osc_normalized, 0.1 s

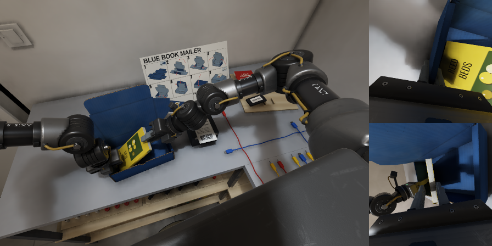R 476 -25 132, 27 72 -64, 7 -68 -73, 27. L 478 141 21, 22 1 -98, 3 -100 0, 9. Base. Camera 119 -28 670, 56 -22 -80, -37 -93 0

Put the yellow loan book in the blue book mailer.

[0.002, 0.020, -0.052, -0.054, 0.038, 0.044, 0.01, 0.000, 0.000, 0.000, 0.000, 0.000, 0.000, 1.00, 0.000, 0.000, 0.000]
